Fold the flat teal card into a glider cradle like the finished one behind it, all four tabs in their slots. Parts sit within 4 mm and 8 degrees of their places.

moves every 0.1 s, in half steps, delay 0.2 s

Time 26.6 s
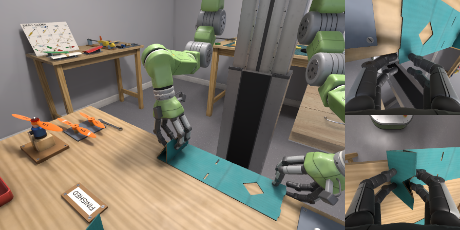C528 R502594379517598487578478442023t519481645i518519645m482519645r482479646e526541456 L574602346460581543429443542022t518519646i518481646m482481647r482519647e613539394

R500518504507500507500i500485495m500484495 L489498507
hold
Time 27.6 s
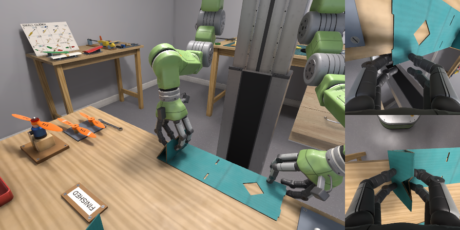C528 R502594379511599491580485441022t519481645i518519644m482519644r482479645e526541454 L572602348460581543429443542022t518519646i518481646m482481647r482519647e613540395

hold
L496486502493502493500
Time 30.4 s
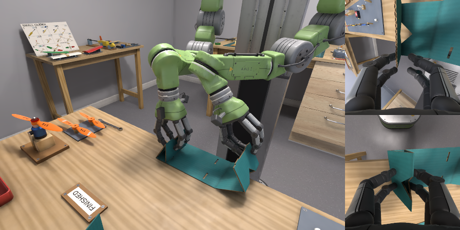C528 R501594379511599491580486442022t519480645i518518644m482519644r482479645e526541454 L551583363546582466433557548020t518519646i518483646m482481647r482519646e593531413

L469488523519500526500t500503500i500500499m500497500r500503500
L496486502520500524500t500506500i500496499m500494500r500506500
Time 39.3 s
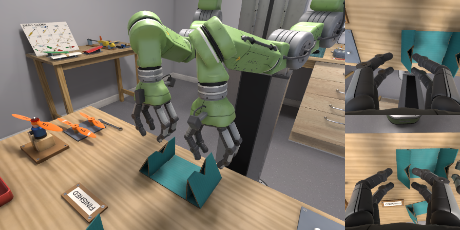C528 R487571369504600496580495441042t519471646i518529646m482529646r482471646e518526439 L526573343506600494420508559043t518529646i518471647m482471647r482529646e583523394

R485458561504500505500 L564456493506500506500
R491476541 L543476496
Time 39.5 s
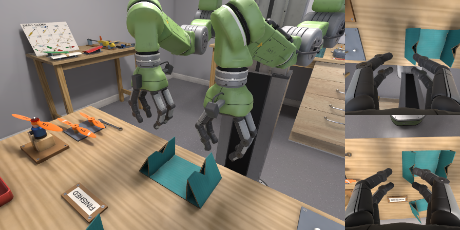C528 R485565375501600498581498441044t519470646i518530646m482530647r482471646e518523443 L532566341502600498419503559043t518529646i518470647m482470647r482530646e588521394

R497492517
L501500498
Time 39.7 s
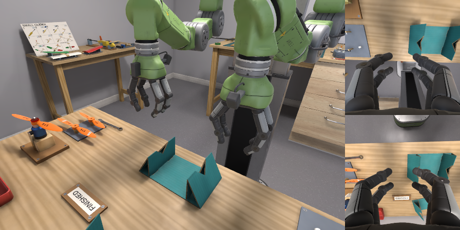C528 R483561381500600499581499441044t519470646i518530646m482530647r482470646e519522446 L538562341499600499419500559043t518529646i518470647m482470647r482530646e591520395

hold
hold
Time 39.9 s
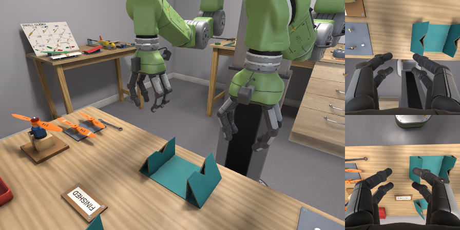C528 R483561382500600499581500441044t519470646i518530646m482530647r482470646e519522446 L539561341500600500419500559043t518529646i518470647m482470647r482530646e591519394

hold
R503498507 L506498506
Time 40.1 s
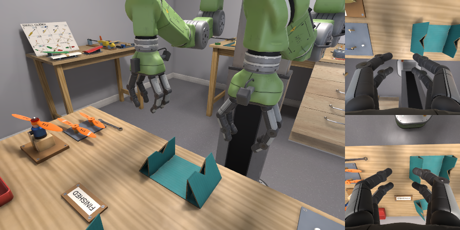C528 R483561381500600500581500441044t519470646i518530646m482530647r482470646e519522446 L539562340500600500419500559043t518529646i518470647m482470647r482530646e591519394

R505496508 L508498505
Re500486500 Le501492498
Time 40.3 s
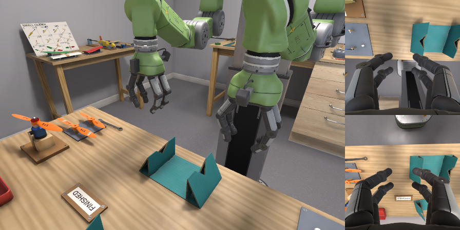C528 R483561381500600500581500441044t519470646i518530646m482530647r482470646e519522446 L539561340500600500419500559043t518529646i518470647m482470647r482530646e591519395

hold
hold
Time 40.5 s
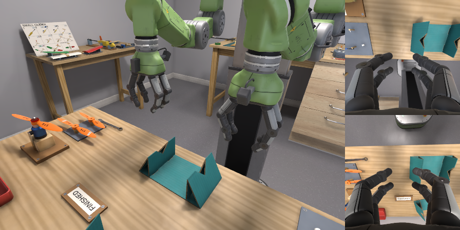C528 R483561382500600499581500441044t519470646i518530646m482530647r482470646e519521446 L540561341500600500419500559043t518529646i518470647m482470647r482530646e591519395

hold
hold
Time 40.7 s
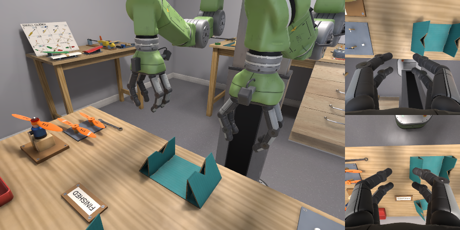C528 R483561382500600500581500441044t519470646i518530646m482530647r482470646e519521446 L540561341500600500419500559043t518529646i518470647m482470647r482530646e591518395

hold
hold
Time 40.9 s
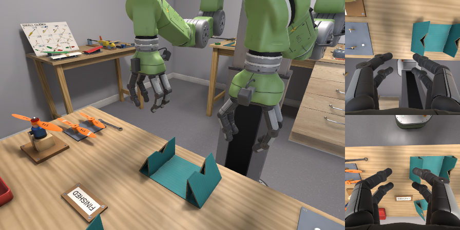C528 R483561382500600500581500441044t519470646i518530646m482530647r482470646e519521447 L540562341500600500419500559043t518529646i518470647m482470647r482530646e591518395

hold
hold
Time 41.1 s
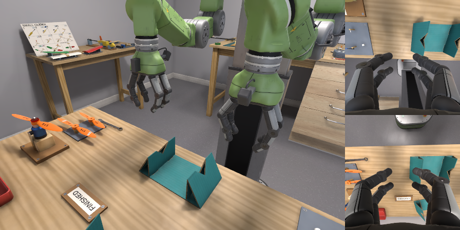C528 R483561382500600500581500441044t519470646i518530646m482530647r482470646e519521447 L540561341500600500419500559043t518529646i518470647m482470647r482530646e591518395

hold
hold
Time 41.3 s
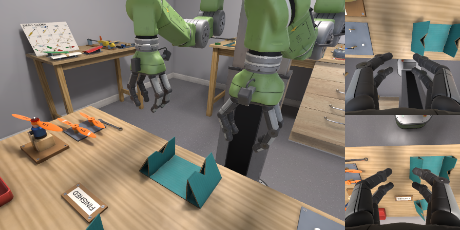C528 R483561382500600500581500441044t519470646i518530646m482530647r482470646e519521447 L540561341500600500419500559043t518529646i518470647m482470647r482530646e591518395

hold
hold
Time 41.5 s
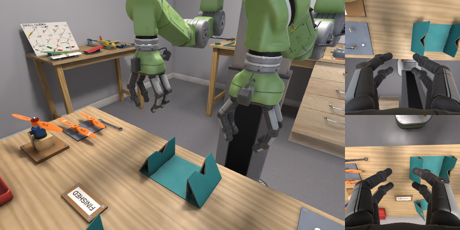C528 R483561382500600500581500441044t519470646i518530646m482530647r482470646e519521447 L540561341500600500419500559043t518529646i518470647m482470647r482530646e591518395

hold
hold
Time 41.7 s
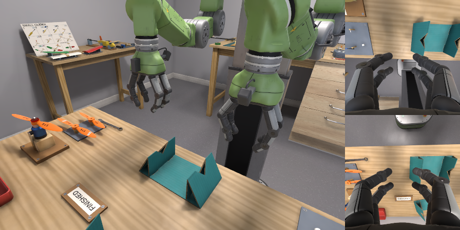C528 R483561382500600500581500441044t519470646i518530646m482530647r482470646e519521447 L540561341500600500419500559043t518529646i518470647m482470647r482530646e591518395

hold
hold
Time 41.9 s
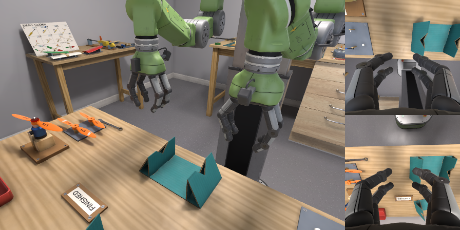C528 R483561382500600500581500441044t519470646i518530646m482530647r482470646e519521447 L540561341500600500419500559043t518529646i518470647m482470647r482530646e591518395

done
